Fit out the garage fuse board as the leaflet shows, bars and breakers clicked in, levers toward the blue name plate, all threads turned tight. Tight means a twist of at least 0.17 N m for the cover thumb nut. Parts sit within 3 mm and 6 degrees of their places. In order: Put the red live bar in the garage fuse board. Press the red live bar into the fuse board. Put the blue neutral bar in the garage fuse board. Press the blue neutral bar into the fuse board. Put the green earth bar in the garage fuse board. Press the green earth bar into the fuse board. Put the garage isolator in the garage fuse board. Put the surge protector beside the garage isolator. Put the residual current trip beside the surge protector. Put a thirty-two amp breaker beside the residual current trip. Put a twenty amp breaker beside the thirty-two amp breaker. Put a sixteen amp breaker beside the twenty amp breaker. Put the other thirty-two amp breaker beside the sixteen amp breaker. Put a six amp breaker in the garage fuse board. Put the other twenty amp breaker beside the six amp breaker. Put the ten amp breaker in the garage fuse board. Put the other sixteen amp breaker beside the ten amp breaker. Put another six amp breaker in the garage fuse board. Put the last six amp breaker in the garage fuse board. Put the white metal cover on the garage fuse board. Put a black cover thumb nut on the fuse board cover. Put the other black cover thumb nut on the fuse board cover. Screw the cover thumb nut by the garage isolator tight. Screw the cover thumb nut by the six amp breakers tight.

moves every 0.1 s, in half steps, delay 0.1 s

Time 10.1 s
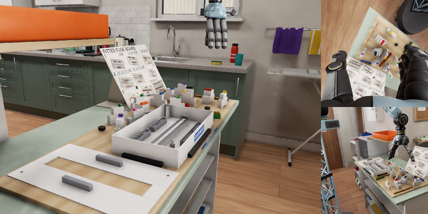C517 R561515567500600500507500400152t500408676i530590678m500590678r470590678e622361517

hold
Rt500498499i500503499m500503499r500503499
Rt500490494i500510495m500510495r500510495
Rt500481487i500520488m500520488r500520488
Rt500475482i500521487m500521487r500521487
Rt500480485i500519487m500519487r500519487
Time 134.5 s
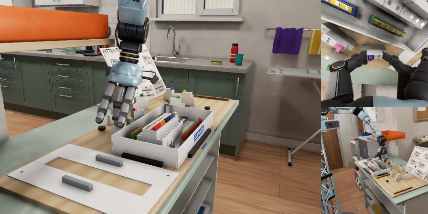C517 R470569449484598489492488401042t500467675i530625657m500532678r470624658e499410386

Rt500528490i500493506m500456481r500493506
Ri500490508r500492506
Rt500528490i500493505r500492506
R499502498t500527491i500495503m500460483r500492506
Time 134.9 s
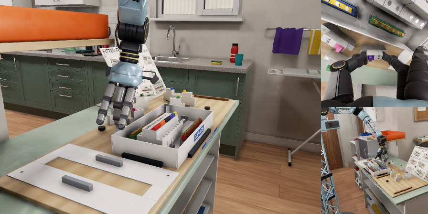C517 R470569449485598489492487401038t500468675i530610669m500530677r470615665e499410387

Rt500526491i500498501m500461484r500492505
R499496498t500524492m500463485r500492505
R502486499r500492505
R503464501500502500500t500523492m500464485r500492505
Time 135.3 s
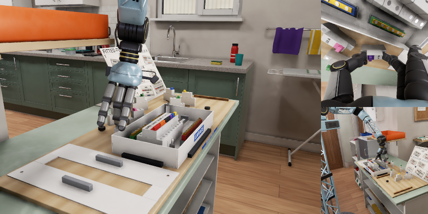C517 R470568449485598488492487401038t500468675i530603673m500530677r470605671e499409386

R504440502500506500500i500505497r500492504
R511428503499516498500e504442483
R521432503499528494500
R534448505500540493500m500464486r500497501
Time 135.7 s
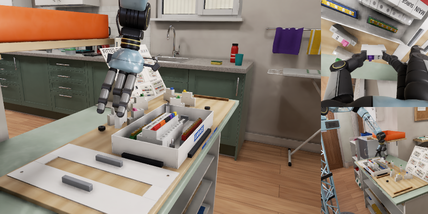C517 R473555450485598490481487403038t500468675i530607671m500530677r470597675e499399383

R542464507500554493500
R555476508499566491500
R560478510499574491500
R562478509502578492500e507460496
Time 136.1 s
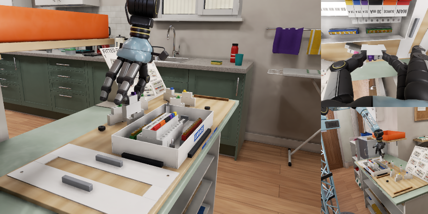C517 R482549451487599496441489420038t500468675i530608670m500530677r470595676e500390383

R564480507503580493500e507464496
R564480507504580495500e507464500
R565480509503580498500e507462507
R563478510504578500500e508460505
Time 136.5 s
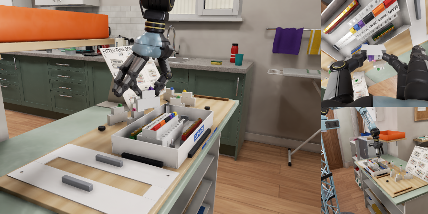C517 R495545453490599505407492464038t500468675i530608670m500530677r470595676e502382383

R560480510506574501500
R555482508506568501500
R551486506506564501500
R544498506504556502500
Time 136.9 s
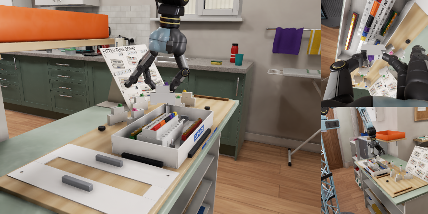C517 R506542455493599513401491512038t500468675i530608670m500530677r470595676e503375385

R538516504504546502500e497512502
R529538501504536502500e491542496
R522558501504526502500e486562492
R513566501503516501500e486570492
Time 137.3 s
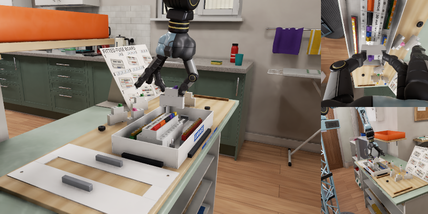C517 R513548456495598517408488538038t500468675i530608670m500530677r470595676e502381386

R507562500e489566493
R502546499e493552493
R502530499e496536493
R500516500e498520497
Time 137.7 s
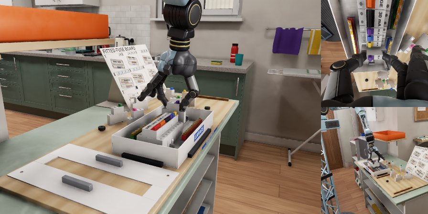C517 R514559456496598518409488541038t500468675i530608670m500530677r470595676e500392385

hold
Rt500523493m500465486
hold
hold
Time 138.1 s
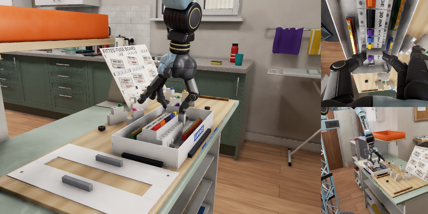C517 R514559456495598518409488541038t500468675i530608670m500530677r470595676e500393385

R500500500
hold
Rt500522493m500467487
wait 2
R502504492500502504500t500521493m500468488
R504512483501502506500
R508516483504500510500
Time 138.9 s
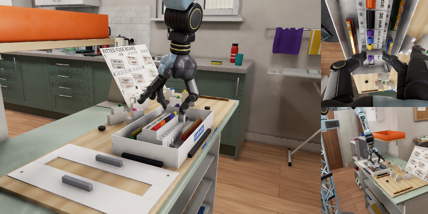C517 R514561455493598518410486541039t500468675i530608670m500530677r470595676e500395381

R508518490504500510500
R505516497
R500516500
R495510503
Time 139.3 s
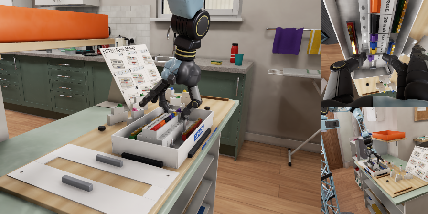C517 R515564454489597520411482541039t500468675i530608670m500530677r470595676e500402375

R492506503498500497500
R490504504496500490500
R490504504494500487500
R493508504
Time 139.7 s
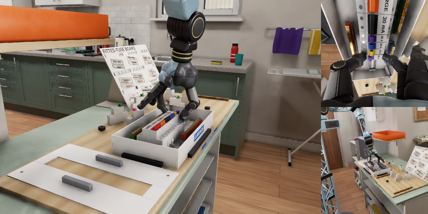C517 R513565454494598518410487541039t500468675i530608670m500530677r470595676e499398383

R497516502e497508518
R497522499e498522501
R497526502t500521493m500466487e498528501
R497526502t500522493m500464486e499528498
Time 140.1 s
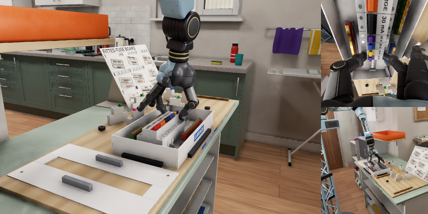C517 R513566454496598517410489541038t500469674i530608670m500531677r470595676e499397387

R497524502t500525492m500460484e499528491
R498514501501500502500t500527491m500458482e500522486
R497504499e501512483
R499496498t500528490e502504485
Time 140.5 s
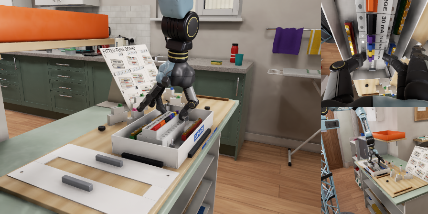C517 R513566454497599517409490541038t500468675i530608670m500530677r470595676e499397387

R499492498e501496487
Re501494490
R500492500t500528490
Rt500527491m500460483
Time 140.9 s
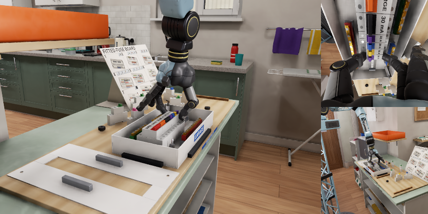C517 R513565454496598517410489541038t500468675i530608670m500529677r470595676e499397386

hold
Rt500526491m500463484
R499496498t500513496m500480494
Rt500500499m500499500
R499492498t500499500m500501500
R502480499
R498462501500498500500t500501500
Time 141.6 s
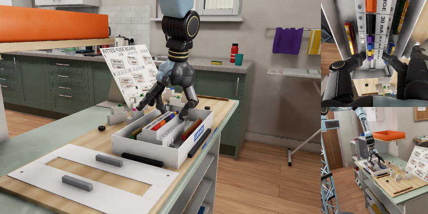C517 R513564454496598517410489541043t500465675i530608670m500531678r470595676e499395386

R494446506499492498500t500500499m500501500e506446510
R487448513498484497500t500495500i500505497m500506500r500509496e506446517
R479466523495474496500t500491500i500507495m500510500r500517491e503462531
R466484533494464494500t500488500m500512500r500517490e499480540
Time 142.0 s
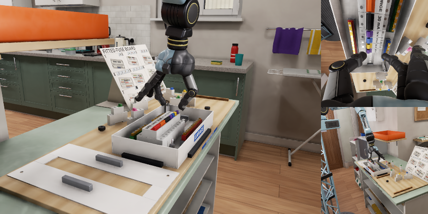C517 R511555456495599516407490534047t500464675i530610669m500534678r470600674e500386388

R455492545492452495500t500490500i500511491m500510500r500516489
R443494552491440494500i500509492r500514490
R434496560490428495500t500497501i500509492r500511492
R429494563489424497500i500509492r500506495e496518554
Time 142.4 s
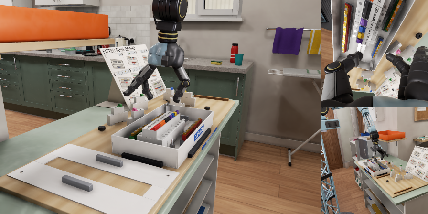C517 R501553464495599509400495499068t500453675i530617663m500545678r470621660e500386399

R430494562490426499500i500507494
R433496556491432501500i500503497
R434498546491440501500i500503497r500503497
R434502539494450501500i500503497
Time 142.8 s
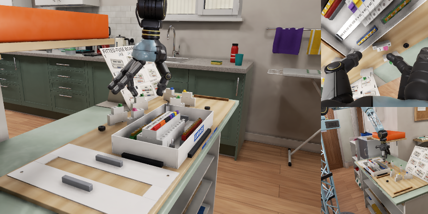C517 R487552476494600499413495450070t500452676i530621660m500545678r470622659e499391408

R433506528495460503500
R431508515498472504500
R429510504498484504500i500505496
R435514494
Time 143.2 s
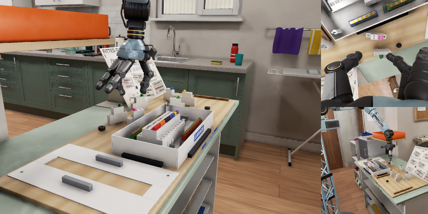C517 R474553481494600494429492430070t500452676i530622660m500545678r470622659e499398412

R443516491i500502498
R457520491
R474522495
R489524497
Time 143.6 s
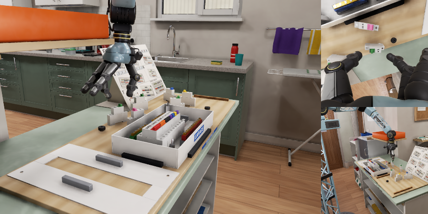C517 R463557479494600493430491429070t500452676i530625657m500545678r470622659e498404411

R497522499
R500516500
hold
hold
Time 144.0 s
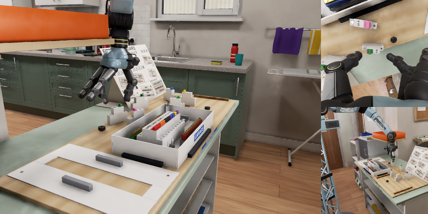C517 R463561479494600493430491429070t500452676i530625657m500545678r470622659e498407412

hold
hold
hold
R500510500t500504500m500497501r500502498
R500520500500498500500t500507500m500493501
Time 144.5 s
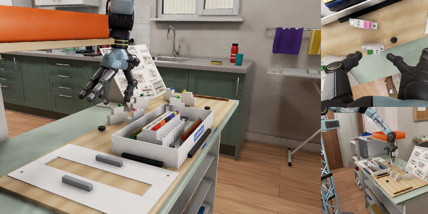C517 R463561479493600494430491429069t500453676i530625657m500545678r470622659e498407412

R502532499t500510500m500490500
R500536500t500511500m500489500r500503497
R500532500t500511500m500489500
R500522500t500508498i500497502m500488497r500502498
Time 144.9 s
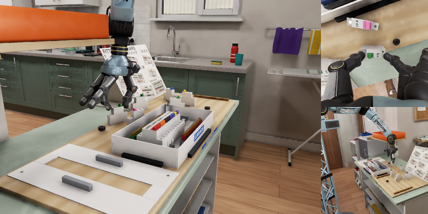C517 R463568479494600493430491429045t500464676i530625657m500533678r470621660e498413413

R500508500t500501500i500499500m500499500r500504496
Rt500508498i500499501m500489497r500503497
Rt500518495i500496503m500473491r500500499
Rt500528490i500494505m500459482r500497503
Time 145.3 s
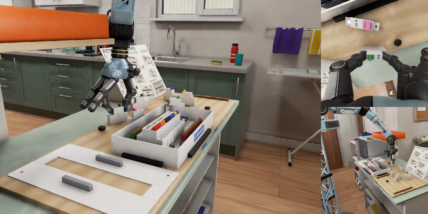C517 R463569479494600494430491429040t500467675i530622659m500530678r470619662e498413413

Rt500528490i500492506m500458482r500495504
R500502500500500500500t500526491i500492506m500461483r500494504
Rt500524492i500492505m500464485r500494504
Rt500522493i500492505m500466487r500494504
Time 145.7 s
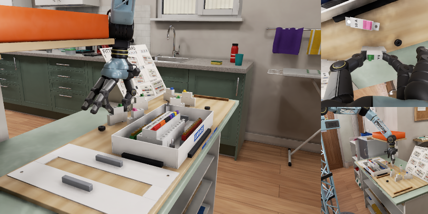C517 R463569479494600494430491429038t500468675i530612666m500530677r470611668e498414413

Rt500521494i500492505m500468488r500493505
R502494499t500520494i500493504m500469489r500493504
R502484499i500493504r500497502
R504462500t500519494i500494504m500470489
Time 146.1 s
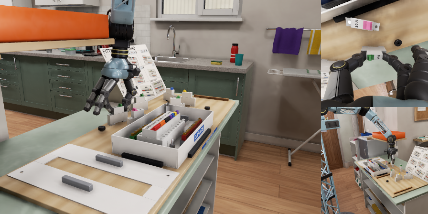C517 R463568479494600494430491429039t500468675i530603671m500530678r470604673e498412413

R514440503i500495503m500471489r500499500
R533432508i500494503r500499500
R557444512i500494503r500499500
R585460515499502498500r500496502
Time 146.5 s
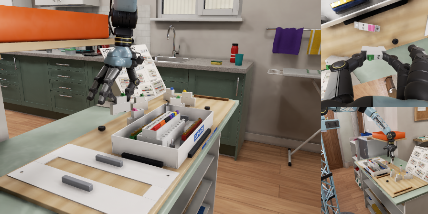C517 R469557480493600494430491429039t500468675i530597675m500530678r470603673e498401412

R607468516499506498500
R619472513499514498500
R621474505501524497500r500497501
R611482489501536497500
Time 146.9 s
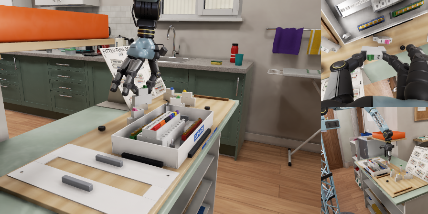C517 R491551483493600495424491435039t500468675i530594676m500530678r470599675e500390416

R596490476501548497500r500497501
R574498461501562497500r500497501
R554506450501572497500
R538510443499576498500
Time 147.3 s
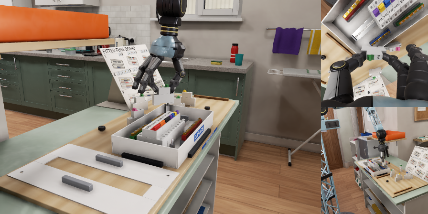C517 R507550476492600498405492471039t500468675i530594676m500530678r470595676e501383415

R532512445499572498500
R528512450500564500500
R523510457502556499500
R519508462500548500500
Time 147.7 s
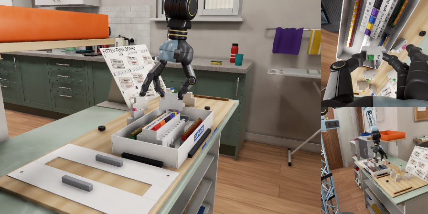C517 R513552466492600502402492517039t500468675i530594676m500530678r470595676e501381413

R516510469500540500500e499500491
R516518476500530500500
R509528485500520500500
R504530491500510500500
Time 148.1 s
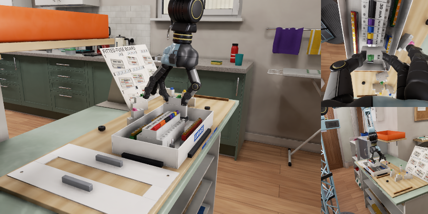C517 R516556461493600504408492539039t500468675i530594676m500530678r470595676e501383411

R501526497
R502516499
R502508499
R500500500501502502500
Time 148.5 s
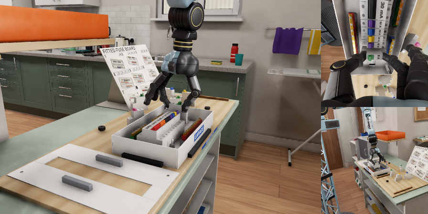C517 R516560461493600504409492540039t500468675i530594676m500530678r470595676e500386411

hold
hold
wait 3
R501506490500498504500
R503510482500498507500
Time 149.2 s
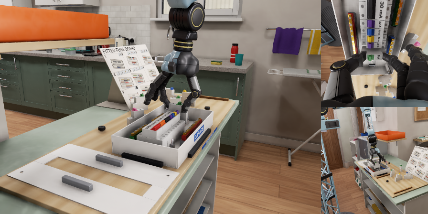C517 R516560461492600505409491541039t500468675i530594676m500530678r470595676e500387410

R507516481502498511500
R506516491504500510500
R505518497503500508500
R499516498
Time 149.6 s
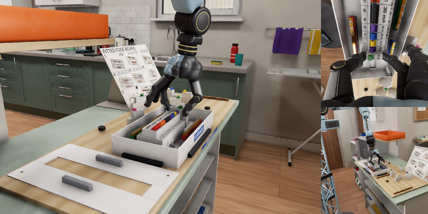C517 R517563458486599506410485540039t500468675i530594676m500530678r470595676e498394403

R496510500500500500500
R492506503500500496500
R489504502496500490500
R490504504494498487500e506476551
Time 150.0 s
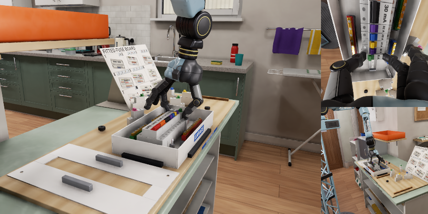C517 R516565458487599506410486540039t500468675i530594676m500530678r470595676e499394406

R492508503e505488542
R496516500497500495500e501506521
R499522498e498518504
R497526499t500521494m500469489e497528499
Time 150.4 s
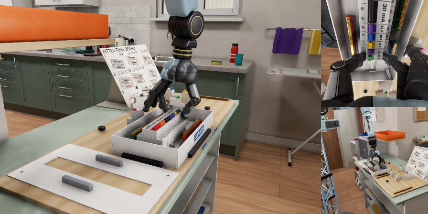C517 R515566459493600503409492541038t500468675i530594676m500530677r470595676e499392411

R497524499t500522493m500466487e497526495
Rt500525491m500461484e497524495
R497514499t500526491m500459483
R497502499t500527491
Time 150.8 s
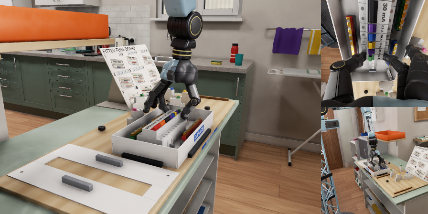C517 R515566459494600503409493541038t500469674i530594676m500530677r470595676e499392412

R499496498t500528490m500457481
R499490498
Rt500528490m500459482
hold
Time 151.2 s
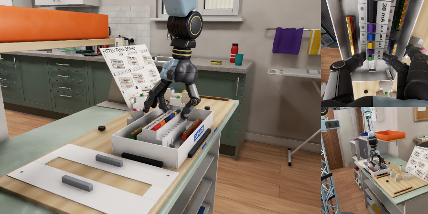C517 R515566459493600503409492541038t500468675i530594676m500529677r470595676e499392412

Rt500526491m500462484
hold
Rt500524492m500464485
Rt500513496m500481494
R501496497t500501500m500499500
R500490500t500499500m500501500
R500478500
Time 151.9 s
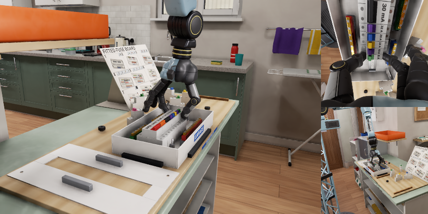C517 R515565459493600503409492541042t500466676i530594676m500532678r470595676e499391411

R499466517500502500500t500499499m500500499
R500458542500506500500
R500462575499510498500t500496500i500502499m500505500r500502499e519454580
R497474605499514498500t500492501i500515492m500509501r500515492e528464612
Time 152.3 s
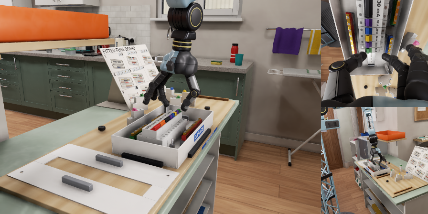C517 R515558466493600503410492544044t500465675i530595676m500532677r470595676e502383419

R496486625498516497500t500488501i500517491m500512501r500517491e535476631
R495492632496518498500i500516490m500510500r500516490e538488629
R497494634496518498500t500493500i500515489r500515489e534506608
R498498633499518498500i500513490m500503500r500513491e523520575
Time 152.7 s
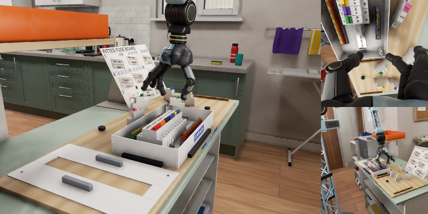C517 R514556492495600502416495554067t500454676i530614665m500544678r470615665e508381444

R497498631499518498500
R496498630499520498500i500505496r500505496
R497498631499520498500
R495498632499518498500
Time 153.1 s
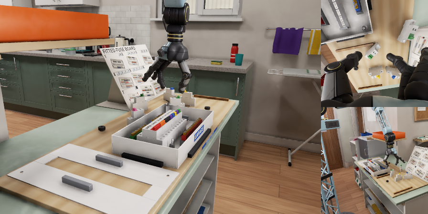C517 R513556518497600501424497565069t500453676i530624658m500545678r470624657e511390453

R497496631501518497500
R496496630501518497500e523558556
R497500620500516500500e528554556
R497504608500514500500e529556555
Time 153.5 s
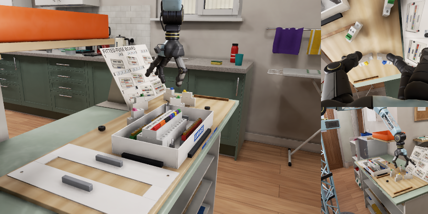C517 R513555544500600500433500574070t500453676i530624657m500545678r470624657e515402464

R497514586500512500500
R497522563503510501500
R498526539
R499524517
